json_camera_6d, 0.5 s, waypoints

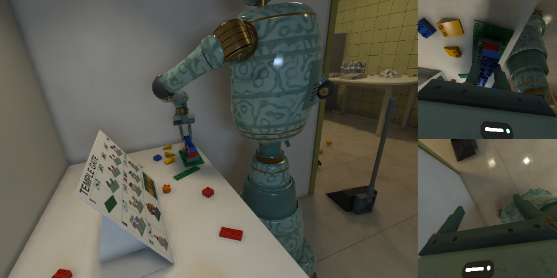R 454 10 1270, 52 77 37, 8 39 -92, 110. L -116 -8 1103, 17 98 0, 95 -17 25, 30. Base. Camera 1240, -8 -93 -37
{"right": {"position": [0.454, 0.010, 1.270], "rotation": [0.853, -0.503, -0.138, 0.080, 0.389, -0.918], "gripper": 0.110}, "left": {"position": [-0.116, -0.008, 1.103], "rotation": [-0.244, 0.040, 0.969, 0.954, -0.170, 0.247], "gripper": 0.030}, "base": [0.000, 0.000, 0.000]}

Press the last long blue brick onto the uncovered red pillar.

{"right": {"position": [0.454, 0.009, 1.270], "rotation": [0.852, -0.504, -0.142, 0.076, 0.389, -0.918], "gripper": 0.110}, "left": {"position": [-0.115, 0.007, 1.109], "rotation": [-0.240, 0.040, 0.970, 0.954, -0.175, 0.243], "gripper": 0.021}, "base": [0.000, 0.000, 0.001]}
